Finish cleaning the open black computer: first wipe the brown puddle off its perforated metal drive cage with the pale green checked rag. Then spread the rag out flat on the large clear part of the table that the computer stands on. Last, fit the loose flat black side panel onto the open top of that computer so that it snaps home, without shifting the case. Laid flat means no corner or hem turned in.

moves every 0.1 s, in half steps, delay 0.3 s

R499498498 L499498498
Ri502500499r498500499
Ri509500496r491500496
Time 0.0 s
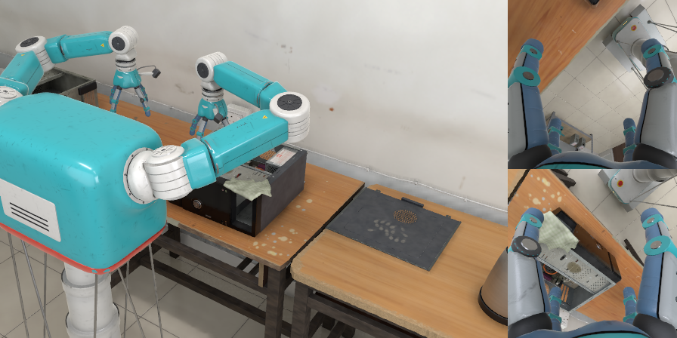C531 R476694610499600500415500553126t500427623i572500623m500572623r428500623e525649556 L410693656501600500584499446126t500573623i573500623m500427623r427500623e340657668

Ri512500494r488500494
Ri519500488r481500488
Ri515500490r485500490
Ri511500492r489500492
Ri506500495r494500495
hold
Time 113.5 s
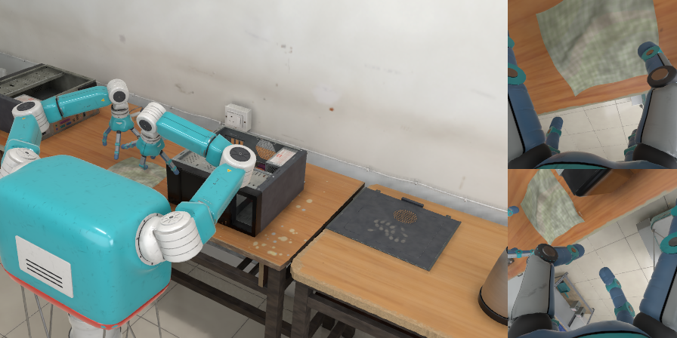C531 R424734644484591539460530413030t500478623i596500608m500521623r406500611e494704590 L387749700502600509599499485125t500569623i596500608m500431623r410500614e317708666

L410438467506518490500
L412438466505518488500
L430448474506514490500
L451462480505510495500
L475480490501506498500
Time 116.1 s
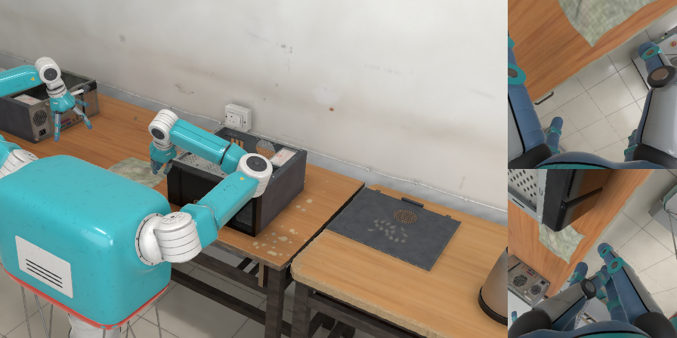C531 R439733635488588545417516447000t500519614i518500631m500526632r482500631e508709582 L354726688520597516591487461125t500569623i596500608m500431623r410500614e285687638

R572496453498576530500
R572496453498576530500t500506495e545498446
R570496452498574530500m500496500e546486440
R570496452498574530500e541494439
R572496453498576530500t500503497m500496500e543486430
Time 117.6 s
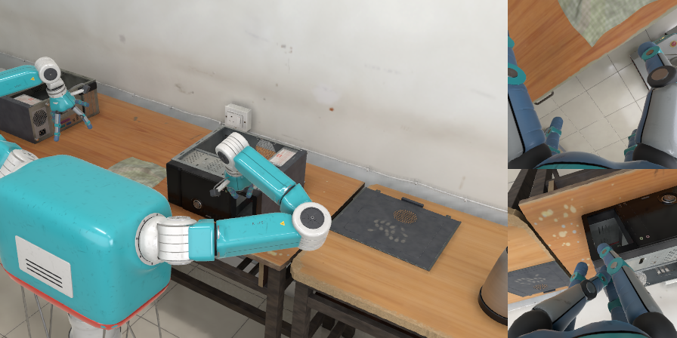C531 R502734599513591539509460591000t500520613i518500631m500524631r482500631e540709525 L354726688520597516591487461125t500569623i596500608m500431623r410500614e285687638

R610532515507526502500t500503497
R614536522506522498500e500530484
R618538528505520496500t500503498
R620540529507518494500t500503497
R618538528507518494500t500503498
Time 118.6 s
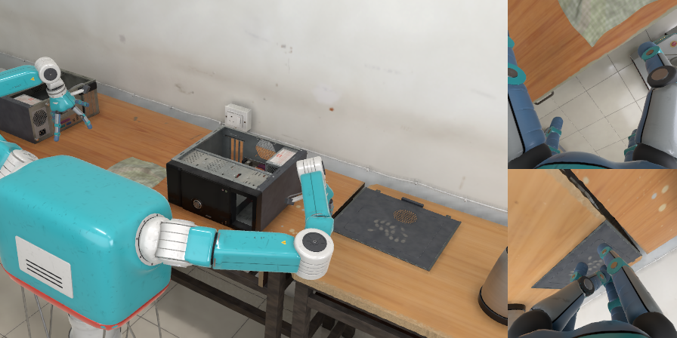C531 R566754609530588538551452571000t500519614i518500631m500523631r482500631e540721519 L354726688520597516591487461125t500569623i596500608m500431623r410500614e285687638

R612536529507516494500t500503497
R595532528505514496500t500503498
R575528525505512496500
R558530521505510496500
R535538521t500502498
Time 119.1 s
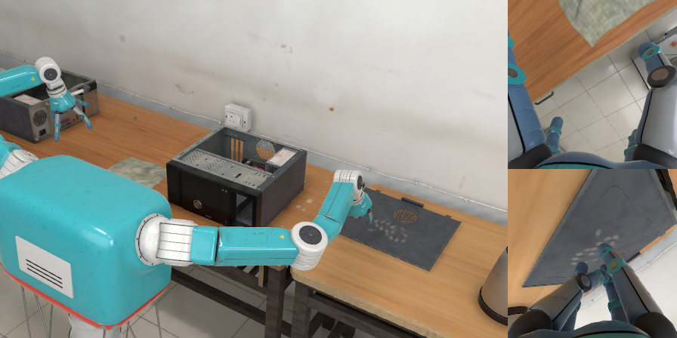C531 R598765617539584537560446559000t500519613i518500631m500523631r482500631e537726537 L354726688520597516591488461125t500569623i596500608m500431623r410500614e285687638

R518542520
R507534517
R503522512499500498500
hold
R499498502
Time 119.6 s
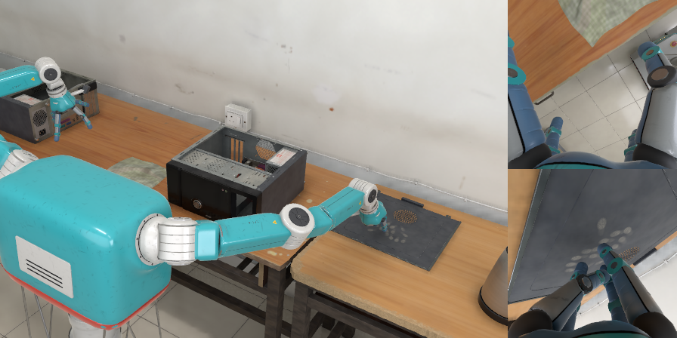C531 R607777621542583537562444555000t500519613i518500631m500523631r482500631e529726555 L354726688520597516591488461125t500569623i596500608m500431623r410500614e285687638

hold
hold
hold
hold
R498496501
hold
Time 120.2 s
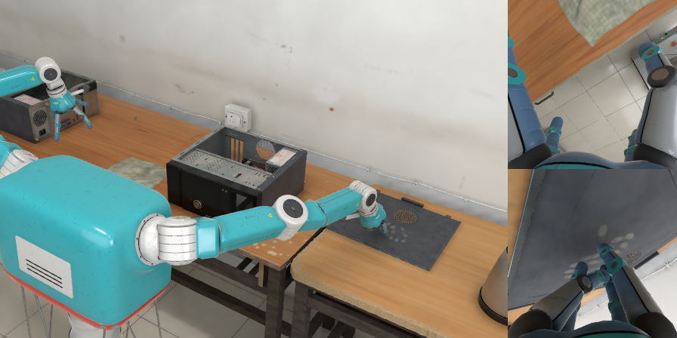C531 R608778622542583537561444556000t500519613i518500631m500523631r482500631e527724560 L354726688520597516591488461125t500569623i596500608m500431623r410500614e285687638

hold
R501496498503500497500
R496500495507500494500
R492506492507500494500
R490504494505500495500
R493500498503500495500
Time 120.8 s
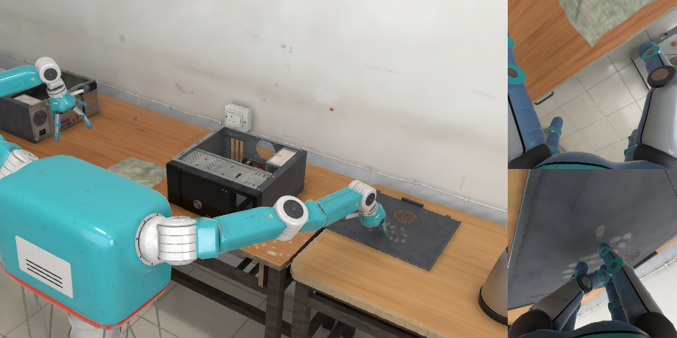C531 R608778623544582538560442555000t500519613i518500631m500523631r482500631e530728553 L354726688520597516591487461125t500569623i596500608m500431623r410500614e285687638

hold
hold
R499496498
hold
R499498498
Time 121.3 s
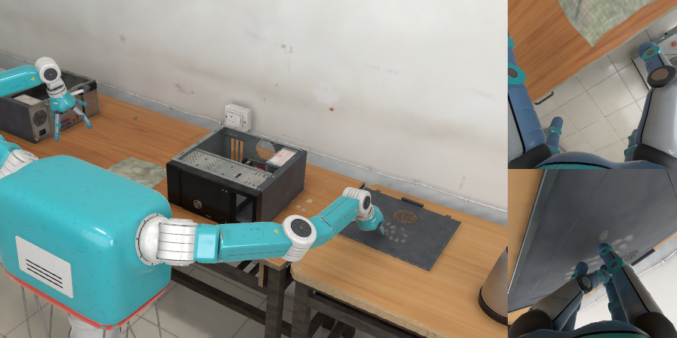C531 R606779622547579540558438553000t500519613i518500631m500523631r482500631e532731547 L354726688520597516591488461125t500569623i596500608m500431623r410500614e285687638

R499502498
R500504500
R500504500
R498504499
R499506498
R499506498m500496499
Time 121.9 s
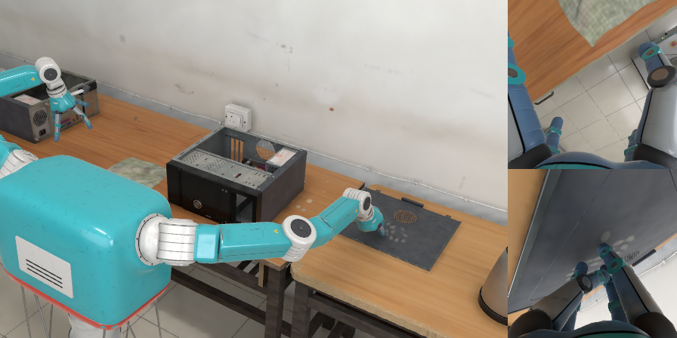C531 R606780622547579540558438553000t500519613i518500631m500523631r482500631e532732547 L354726688520597516591488461125t500569623i596500608m500431623r410500614e285687638

R499496498
R499496498
Ri501500500
hold
hold
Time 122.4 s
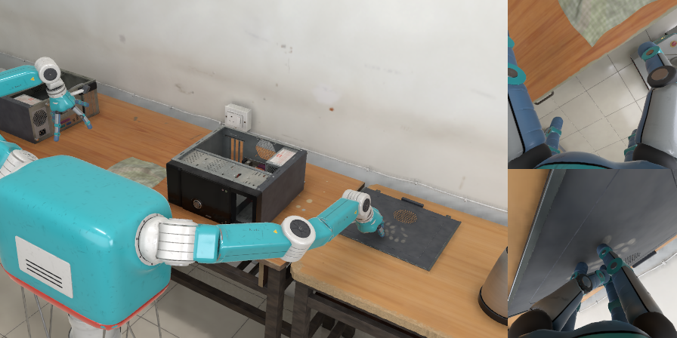C531 R606781622547579540558438553000t500519613i517500631m500523630r482500631e532732547 L354726688520597516591488461125t500569623i596500608m500431623r410500614e285687638

hold
R499498498
R499502498502500501500
R499508498
R499514498
R499520498
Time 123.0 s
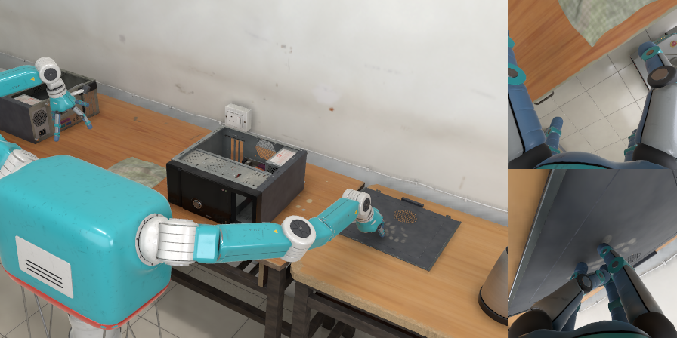C531 R606781622547579541558438553000t500519613i518500630m500523630r482500631e532732547 L354726688520597516591488461125t500569623i596500608m500431623r410500614e285687638

R499524498
R499528496
R492532492
R481534483495500504500
R465536470
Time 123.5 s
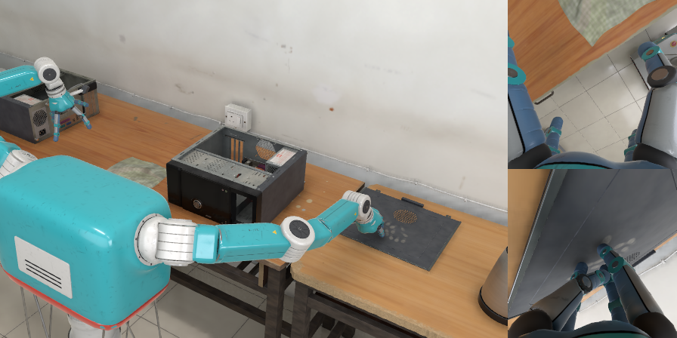C531 R606781622547577542558437551000t500519613i517500630m500523630r482500631e532733547 L353726688520597516591487461125t500569623i596500608m500431623r410500614e285687638

R453538457
R450540454i503500501
R450540454i504500501
R448540454
R448542454i505500501
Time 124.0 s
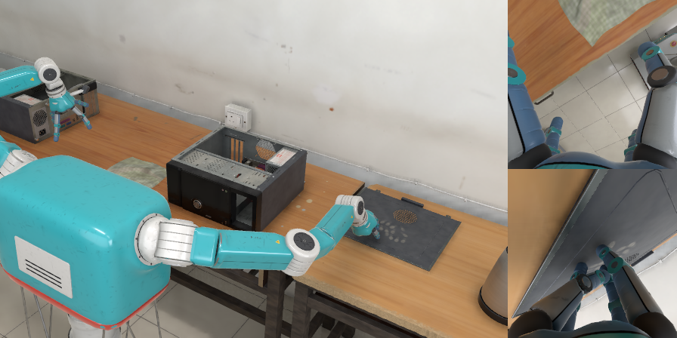C531 R600781617548576543556435551000t500519613i516500630m500523630r483500631e535736531 L354726688520597516591487461125t500569623i596500608m500431623r410500614e285687638

R447542452i506500501
R447542452
R447544452i506500502r499500500
R445544453i507500502
R445544453r498500500
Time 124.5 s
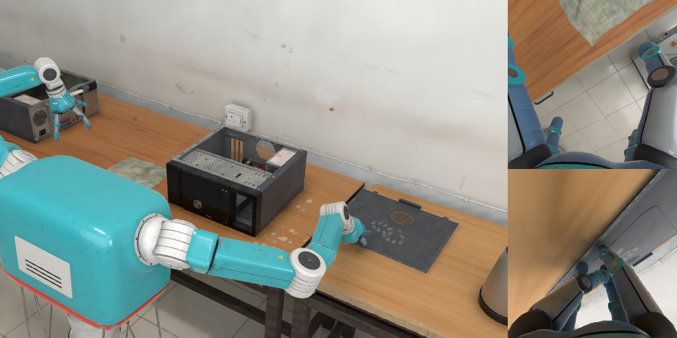C531 R588781608549576544556435551000t500519613i515500630m500523630r483500630e536737515 L354726688520597516591487461125t500569623i596500608m500431623r410500614e285687638

R445542453492500510500i510500502
R450544460i510500502
R458544468r502500499
R471544477r505500499
Ri510500501r507500499
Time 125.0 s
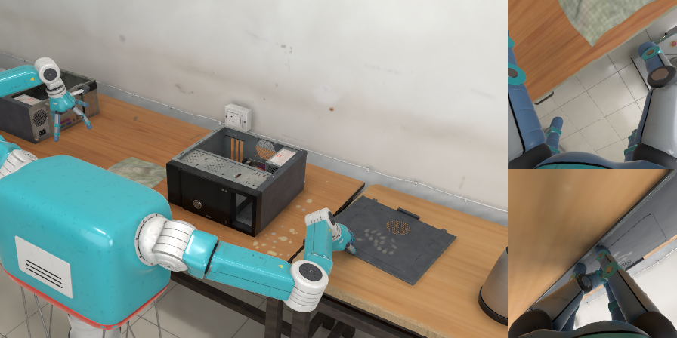C531 R577781599549575544555434551000t500519613i515500630m500523630r478500631e536735504 L354726688520597516591487461125t500569623i596500608m500431623r410500614e285687638

Rr508500498
Ri510500501
R478542487i510500501r506500499
R478532487492500515500i511500501r505500499
R481520491490500517500t500503499i511500501r506500499
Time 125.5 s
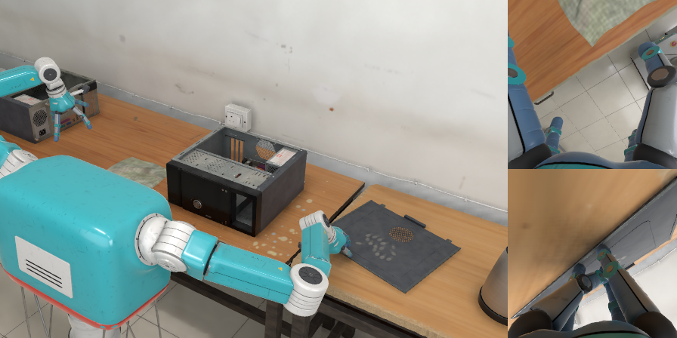C531 R576781597550575543555434550000t500519613i516500631m500523630r478500631e536735503 L354726688520597516591487461125t500569623i596500608m500431623r410500614e285687638

R495508505490498517500i511500501r508500498
R513498525492498517500i512500500
R543500557t500501499r509500498
R565502579t500502498i502500499m500496499r506500499
R570504582t500504497i503500500r499500500
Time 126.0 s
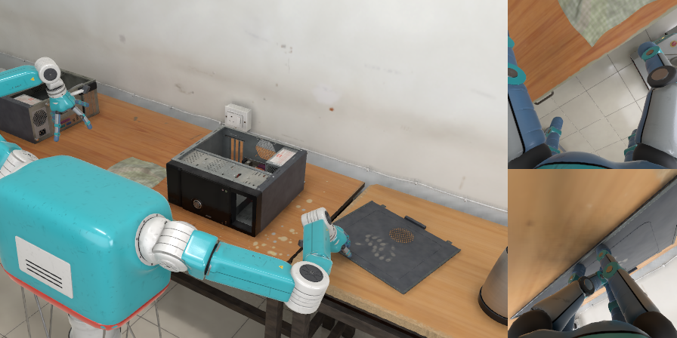C531 R576781597545580539560440553000t500520614i519500631m500523630r479500631e537734507 L354726688520597516591487461125t500569623i596500608m500431623r410500614e285687638

R569506578498500501500t500504496i499500500r497500501
R558516567
R544528554t500501498i499500501m500496499r496500501
R527538532t500503497i499500501r495500501
R512548513t500505495i499500501
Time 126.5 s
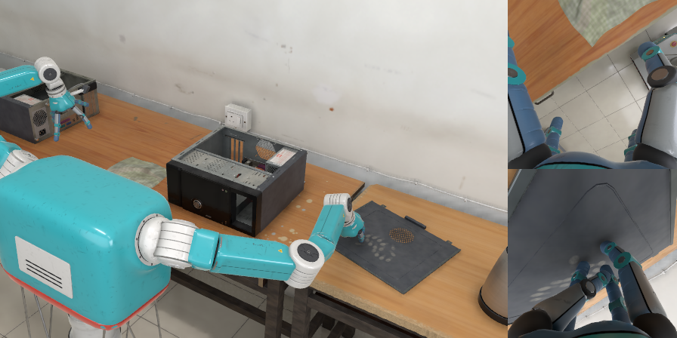C531 R593781618541582539562443554000t500521613i521500630m500524630r485500630e534736537 L354726688520597516591487461125t500569623i596500608m500431623r410500614e285687638

R507550502i499500500r493500502
R506550500t500503497i502500501
Ri503500501r493500502
Rt500502498i504500501r491500502
Ri505500501r488500502
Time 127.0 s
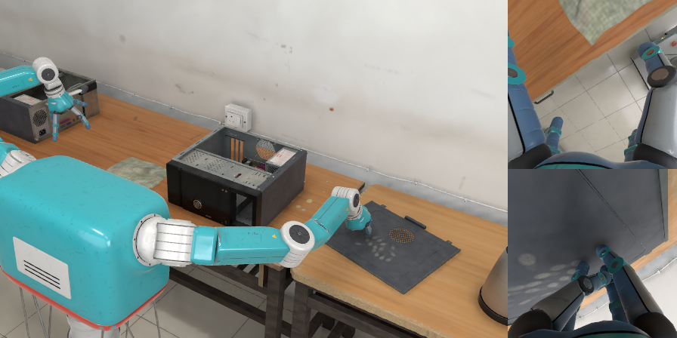C531 R597781624543581540561441553000t500521612i516500630m500524630r486500630e532735545 L353726687521596516591487461125t500569623i596500608m500431623r410500614e285687638

R506552500r491500501
R506554500i506500502r490500501
R508558498i507500502
R507560496i509500502r490500501
R507508504499500502500i510500502r490500501
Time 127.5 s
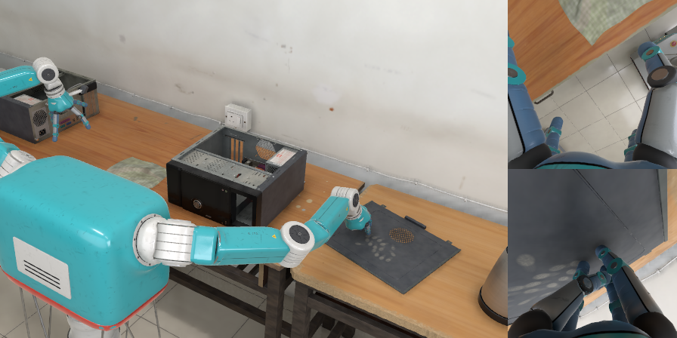C531 R596781624543581540561441553000t500520612i514500630m500524630r485500630e532735545 L353726687521597516591487461125t500569623i596500608m500431623r410500614e285687638

Ri511500502r489500501
R505508503500500500500i511500502r488500501
R497508497r489500500
Rr490500500
Rr490500500
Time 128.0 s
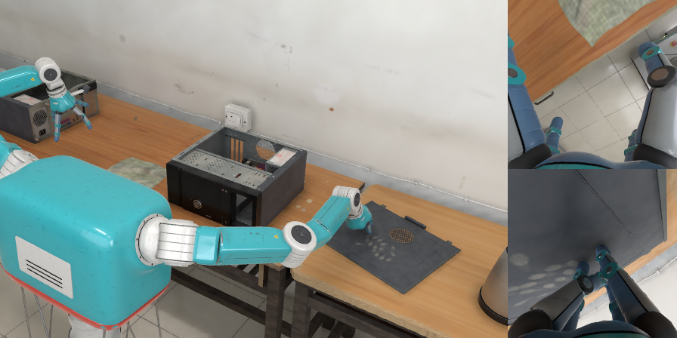C531 R598781625543581540561441553000t500520612i516500631m500524630r484500631e532735545 L354726688520597516591488461125t500569623i596500608m500431623r410500614e285687638

R501512498i499500499r490500500
R501516496501502498500i499500499r495500500
R501522496501502496500i498500499r496500501
R500526494t500502498i503500500r497500501
R503530495t500503498i504500500r498500501
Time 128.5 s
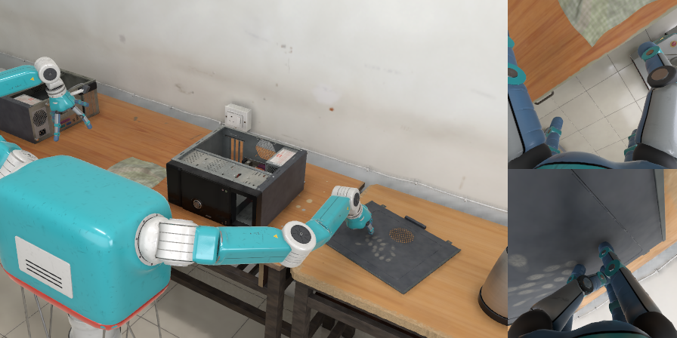C531 R597781625544580541560440553000t500521612i519500631m500524630r477500630e532735544 L354726688520597516591487461125t500569623i596500608m500431623r410500614e285687638

R503534495t500504496i504500500r499500501
R502536491t500502498i505500499
R496538485496498507500t500503497m500496499r500500501
R489538474492496510500t500502498r501500501
R476540459489494511500i503500499
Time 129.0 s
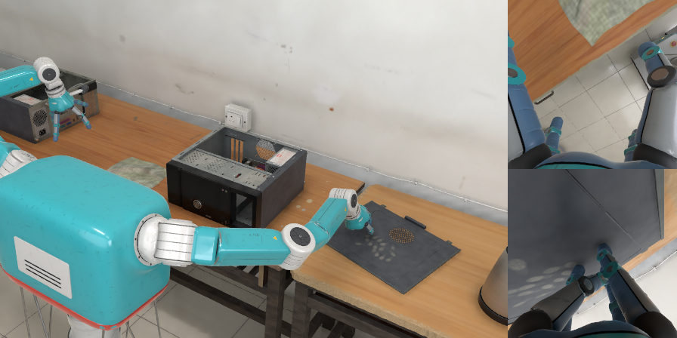C531 R597781625546578542559438552000t500521612i518500631m500524630r477500630e532736543 L353726688520597516591487461125t500569623i596500608m500431623r410500614e285687638

R466540445491494511500i500500499r500500501
R465540441491494511500i501500499
R465540441491494511500i500500499m500497499
R465538441489496511500i500500501
R463538440489496511500i499500501r493500502
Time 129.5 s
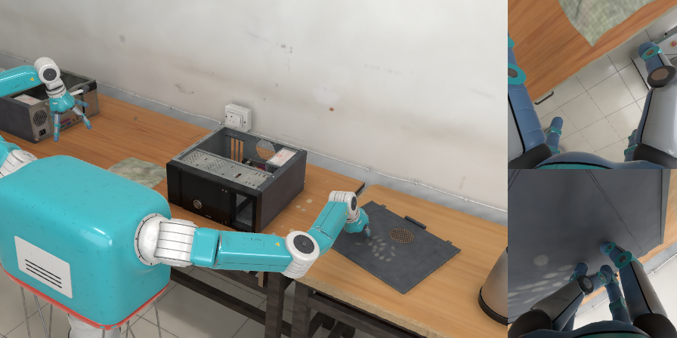C531 R593781619542580543556440556000t500521612i521500629m500524630r484500630e535738531 L353726688520597516591487461125t500569623i596500608m500431623r410500614e285687638

R465538439489494511500i499500501r491500502
R465538439489492511500i499500501r492500502
R465538441488494510500i499500501r491500502
R468538443488494510500i499500501
R472538450488494510500i499500500r491500502
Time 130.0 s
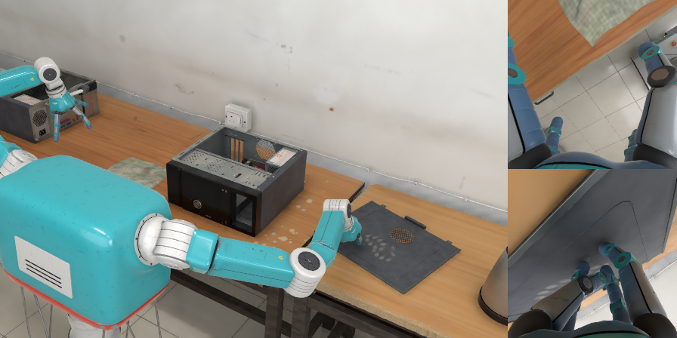C531 R585781607537582544554443562000t500521612i520500629m500524630r486500630e537737516 L353726688520597516591487461125t500569623i596500608m500431623r410500614e285687638

R478538458i498500500m500496500r491500502
R486538471489500507500r490500502
hold
R493538481i499500500m500496499r490500502
Rr490500502
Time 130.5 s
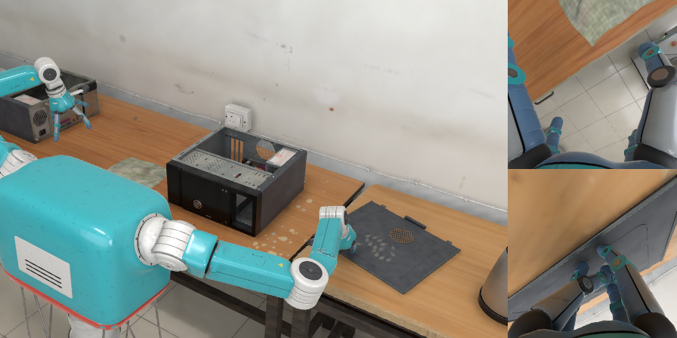C531 R579781599533584544551445566000t500521612i517500630m500524630r484500630e536735507 L353726688520597516591487461125t500569623i596500608m500431623r410500614e285687638

R495536481i500500501r490500502
R494532479i501500501
R493528475i503500501r489500502
R490524470i499500500
R489522466i503500500
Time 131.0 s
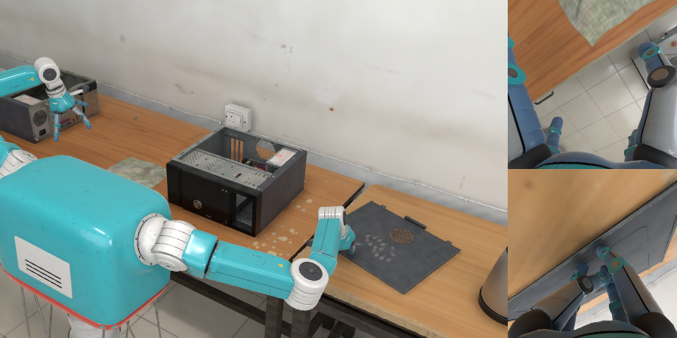C531 R578781598533584543551446566000t500521612i516500630m500524630r483500630e536734507 L353726688520597516591487461125t500569623i596500608m500431623r410500614e285687638

R488520464
R486518463493500506500r489500502
R483516459491498507500i504500501
R479516454491498507500i506500501r488500502
R474516451492498508500r488500501
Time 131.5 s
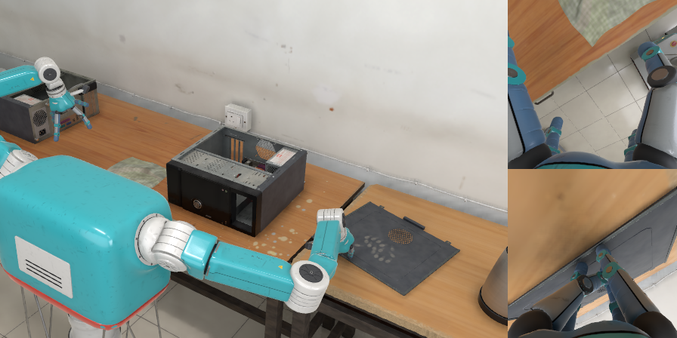C531 R576780593532585542552447567000t500521612i515500630m500524630r482500631e536732501 L354726688520597516591487461125t500569623i596500608m500431623r410500614e285687638

R472514450492498508500i507500501
R472514450490498509500i508500501r492500501
R472512450490496509500i508500501r492500501
R472512452492496508500i509500501r495500501
R472510452491496507500i510500501r494500501
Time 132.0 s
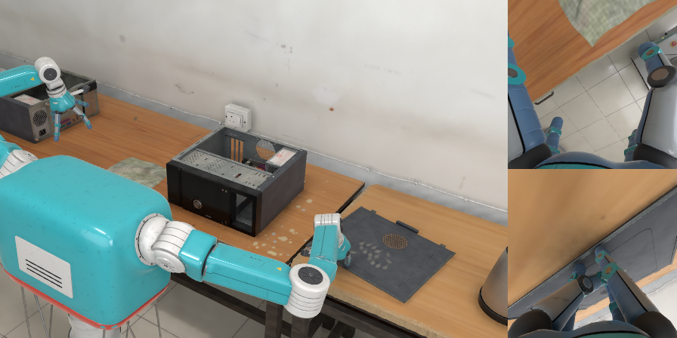C531 R571780583528588539551452571000t500521612i514500630m500524630r478500631e535726492 L354726688520597516591487461125t500569623i596500608m500431623r410500614e285687638

R472510450491496507500i510500500
R472508452492496508500r496500501
R470508452492496508500i510500500r498500500
R473508456491496507500i506500500r499500500
R477508463493498506500i507500500r502500500
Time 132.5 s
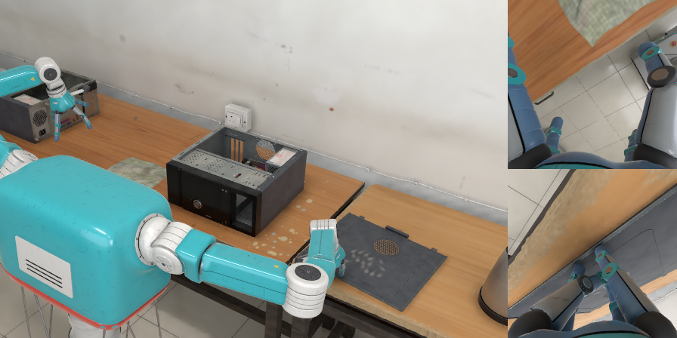C531 R565780572523591535549458576000t500521612i515500630m500524630r475500632e532716484 L354726688520597516591487461125t500569623i596500608m500431623r410500614e285687638

R481508470495498505500i506500501r501500500
R486508481i505500501r502500500
Rr503500499
Ri504500502r505500499
Ri503500502r503500499
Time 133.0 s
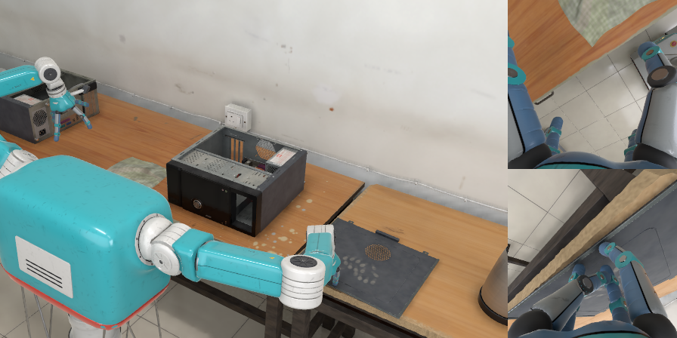C531 R560780563520592533548462579000t500521612i521500629m500524630r478500632e530707480 L354726688520597516591487461125t500569623i596500608m500431623r410500614e285687638

R494504493
R495492495i503500501r503500499
R498476499i503500501
R507452511
R521438523501502498500i497500500
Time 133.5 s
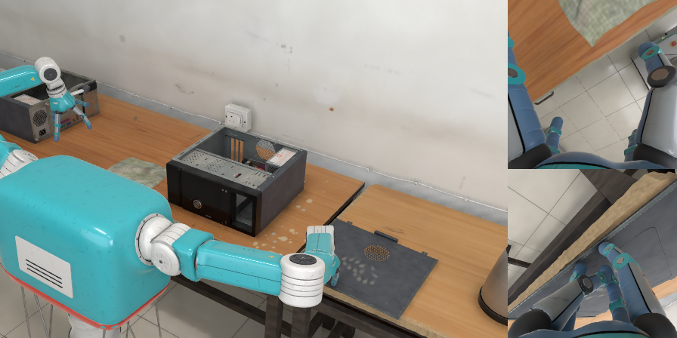C531 R560780563519593532549463579000t500521612i521500630m500524630r481500631e530706480 L354726688520597516591488461125t500569623i596500608m500431623r410500614e285687638

R543434542505504495500i496500500
R560436560507506494500i495500500
R572436573507506494500
R575436577509508493500
R576434579511508493500
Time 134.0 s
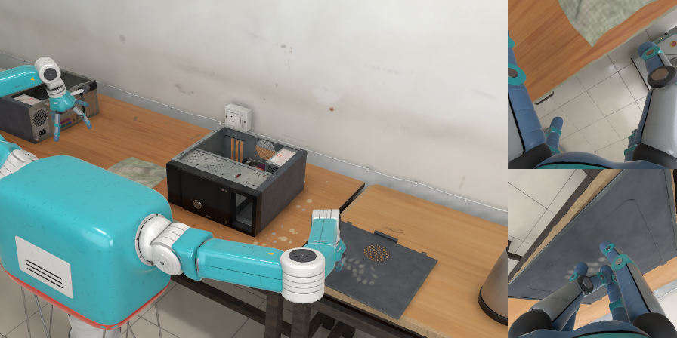C531 R567766570521592534550460577000t500521612i521500631m500524630r482500630e533710486 L354726688520597516591487461125t500569623i596500608m500431623r410500614e285687638

R578434578510508491500t500502499i500500499
R577434576508508492500t500502498i501500500
R575434577508508492500i501500500
R574436573510506491500
R571438570510506491500i499500500
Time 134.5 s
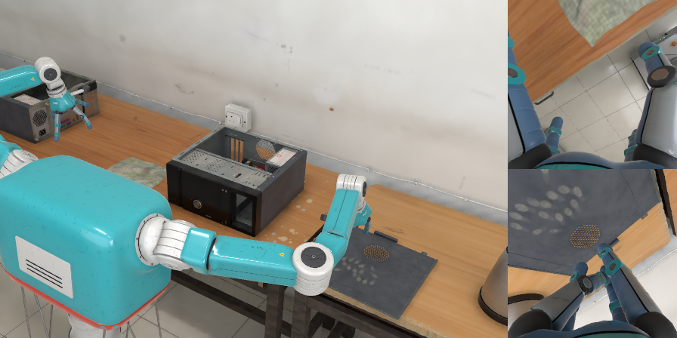C531 R588749592529588539553452570000t500521613i517500631m500524630r482500630e540719512 L354726688520597516591488461125t500569623i596500608m500431623r410500614e285687638

R559448556508506492500
R545460544505506495500
R527476522503504495500
hold
hold
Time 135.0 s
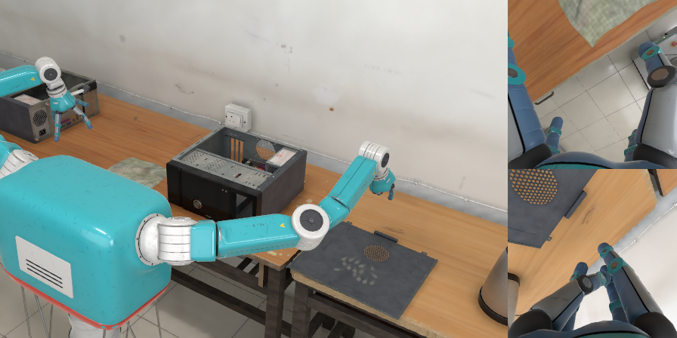C531 R606734611535583543553444564000t500521612i518500631m500524630r482500630e536709542 L354726688520597516591488461125t500569623i596500608m500431623r410500614e285687638

hold
hold
R500504500 L500506500
R502518499e501524504 L499518498e501518502
R500532500e504544505 L499530498e502532499
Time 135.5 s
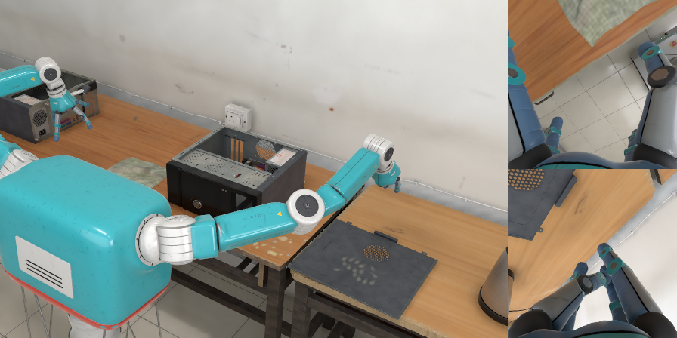C531 R608732613537582543553443563000t500521612i518500631m500524630r482500630e536708544 L354726688520597516591488461125t500569623i596500608m500431623r410500614e285687638

R500544500e504558501 L500542500e502536499
R499550498500500500500e506562498 L500546500500500500500e501532498
R499548498e506560498 L499546498e501530496
R500540500e506552500 L500538500e503528495
R499536498e506550500 L498538499e503526495
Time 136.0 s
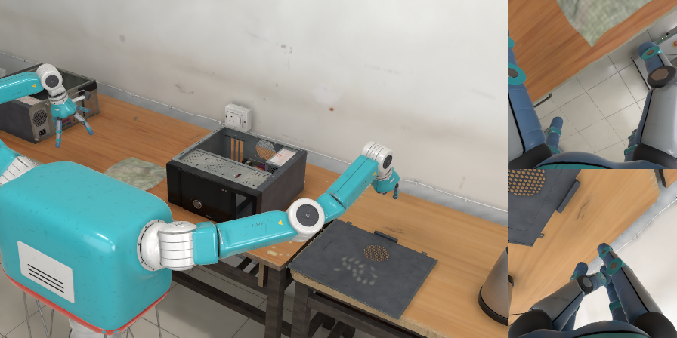C531 R608741613537582543553443563000t500521612i518500631m500524630r482500630e537721544 L354735688520597516591488462125t500569623i596500608m500431623r410500614e285695638

R499534498e506546498 L498536499e503524495
R498530499e506542500 L499530498e505520495
R498530499e506542500 L499532498e507518494
R500530500e506542500 L500530500500500500500e506518492
R499536498e506548500 L499534498e508520492
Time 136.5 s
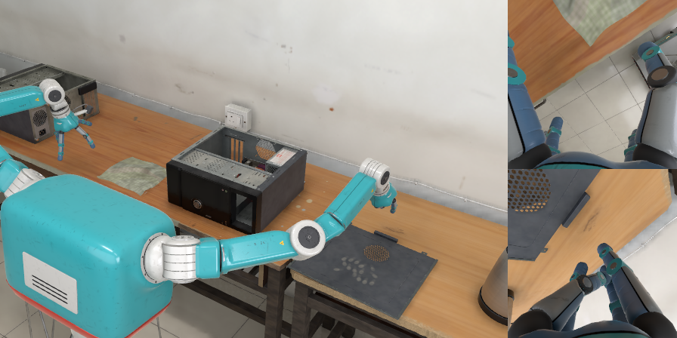C531 R608753613537582543553443563000t500521612i518500631m500524630r482500630e538734544 L354747688520597516591488461125t500569623i596500608m500431623r410500614e286702636

R499534498e506548500 L499532498e506518490
R499532498e506546500 L499532498e508518490
R499530498e506548500 L498534499e508518490
R498528499e506548500 L498532499e507518488
R498520499e507542502 L499522498e506518486
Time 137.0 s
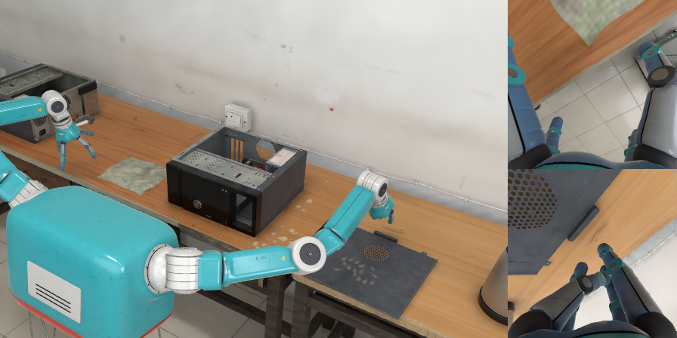C531 R608763613537582543553443563000t500521612i518500631m500524630r482500630e540747544 L354756688520597515591488461125t500569623i596500608m500431623r410500614e288707634

R499506498e505528505 L499510496502500499500e505514488
R499498498e501512504 Le502504493
R499492498502500499500
R498498499 L498498499
hold
